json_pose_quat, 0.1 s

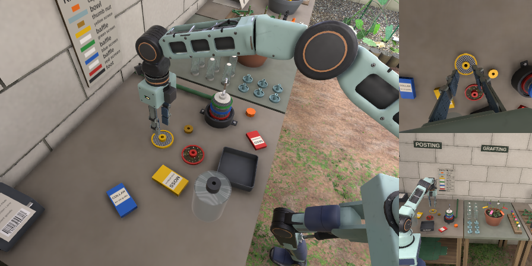R 692 -149 86, 0 0 -100, -22 -98 0, 39. Base. Camera 468 301 666, 13 -62 -78, -95 -30 8
{"arm": {"position": [0.692, -0.149, 0.086], "rotation": [0.001, 0.994, -0.110, -0.001], "gripper": 0.039}, "base": [0.000, 0.000, 0.000]}

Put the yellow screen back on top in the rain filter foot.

{"arm": {"position": [0.692, -0.149, 0.072], "rotation": [0.001, 0.994, -0.110, 0.001]}}
